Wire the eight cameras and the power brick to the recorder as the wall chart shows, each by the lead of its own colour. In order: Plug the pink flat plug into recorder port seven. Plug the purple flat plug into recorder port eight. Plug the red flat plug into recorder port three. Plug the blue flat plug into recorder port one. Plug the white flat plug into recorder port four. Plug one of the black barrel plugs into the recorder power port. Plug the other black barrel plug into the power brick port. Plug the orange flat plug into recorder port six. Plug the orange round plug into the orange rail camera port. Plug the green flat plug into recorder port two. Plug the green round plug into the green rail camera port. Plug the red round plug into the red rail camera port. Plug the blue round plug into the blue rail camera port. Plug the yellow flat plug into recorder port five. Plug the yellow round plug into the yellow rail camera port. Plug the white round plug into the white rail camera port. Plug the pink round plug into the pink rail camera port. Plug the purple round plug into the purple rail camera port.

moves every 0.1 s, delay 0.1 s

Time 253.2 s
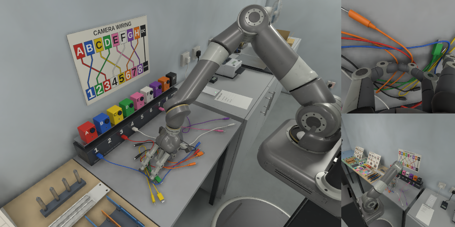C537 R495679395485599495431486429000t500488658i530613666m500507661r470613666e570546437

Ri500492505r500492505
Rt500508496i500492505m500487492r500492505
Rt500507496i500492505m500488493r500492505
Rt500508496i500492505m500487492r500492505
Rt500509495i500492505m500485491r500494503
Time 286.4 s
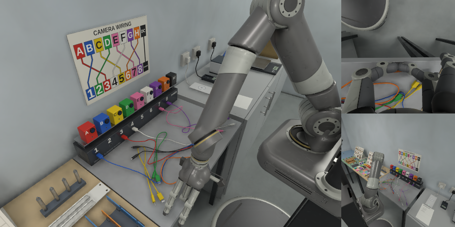C537 R517677353489599492442487420000t500488658i530611667m500508660r470611668e567526393

R495497504
R494496504
R495496504m500498498
R497492503t500500499i500504498m500500499r500503498
R498486502t500498500i500510493m500504500r500509493
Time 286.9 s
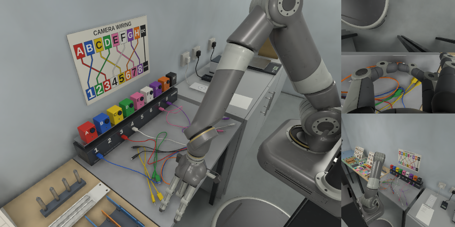C537 R514675355489599491442487420000t500488658i530611668m500508660r470611668e568525396

R498480501t500491500i500513490m500511500r500513490
R498475501t500491501i500507494r500511491
R498475501t500493500i500505496
R499479501499500500500t500497500i500503497
R500488501
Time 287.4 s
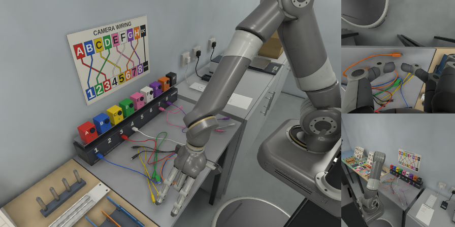C537 R513662355489599491442487420015t500479658i530623658m500518660r470624657e577520398

R500496501i500502498
hold
Ri500504496
hold
hold
R500499503500499500500t500501500m500499500
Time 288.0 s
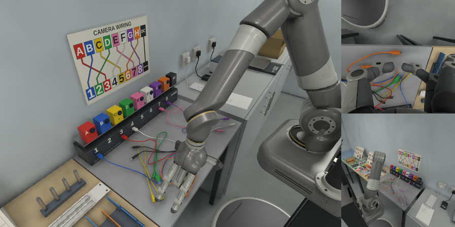C537 R513660356489599491442486420016t500479658i530622659m500519660r470624657e578520399

R501498508500497500500i500503497
R502497517500495500500
R503496525500492501500i500503497
R503494533501486501500
R504492541501481500500
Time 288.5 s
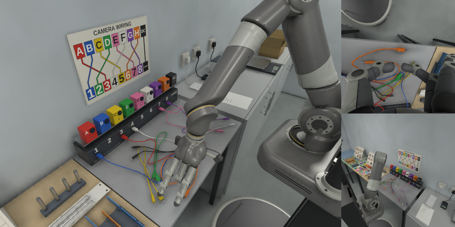C537 R514659364489599490452486414015t500480658i530621660m500518660r470624657e583519406

R505492546500477500500
R505492548500474501500i500503497
R505491549500473501500
R505492552501472500500
R505499553501474500500i500503497
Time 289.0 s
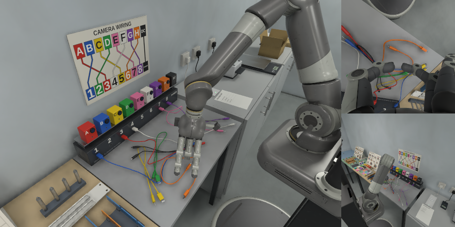C537 R517654390493599486497486401015t500480658i530620661m500518660r470624657e595523425

R505515547500480500500
R503528535500487500500
R501530518i500503497
R500525504
R500516499i500503497
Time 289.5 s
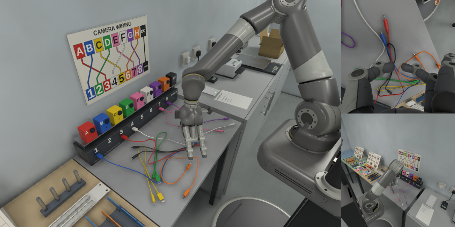C537 R519664409497599484524486404014t500480658i530618663m500518660r470624657e593532438

R500509500i500507494
hold
hold
hold
hold
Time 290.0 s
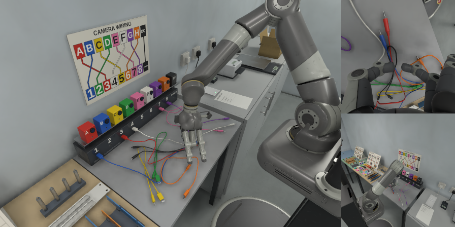C537 R519668409497599485524486404014t500480658i530624657m500518660r470624657e592533438

hold
R501511498503500501500
R501522497505500501500e484503495
R500520497504500501500
R500514499
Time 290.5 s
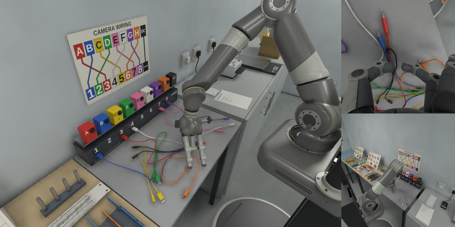C537 R519675408496599490524491403014t500480658i530625657m500518660r470624657e586534436

R501510500
R501508501
R500505501
R500503500
hold
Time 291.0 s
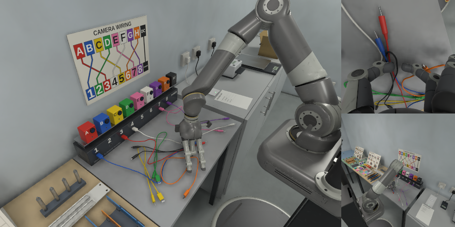C537 R519679409495599490524492403014t500480657i530625657m500518660r470624657e584536437

hold
Rt500504500m500496500
Rm500495500
Rt500504500
Rt500504500m500495500
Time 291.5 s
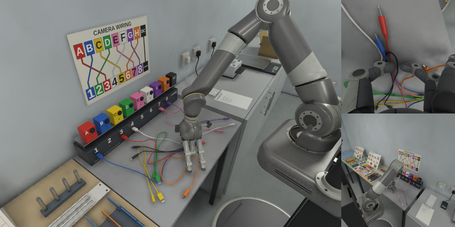C537 R519679409495599490524492403007t500483657i530625657m500514660r470624657e584536437

Rm500495500
Rt500503500m500495500
Rt500504500m500495500
Rm500495500
Rt500501500m500495500
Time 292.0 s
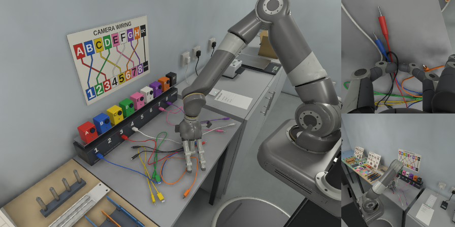C537 R519678409495599490524492403000t500486658i530625657m500509661r470624657e584536437

Rt500501499m500497498
Rt500505497i500497503m500491495r500495504
Rt500509495i500493506m500486491r500493506
Rt500510495i500491508m500485491r500493506
Ri500492507r500492506
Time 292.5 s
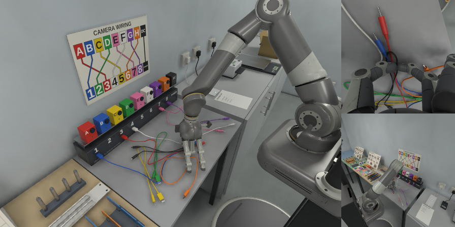C537 R519679408495599490524492403000t500487657i530619662m500506659r470619662e584536437

Ri500492506r500492506
Ri500492506r500492506
Ri500494504r500492505
Ri500494504r500492505
Ri500497502r500492505
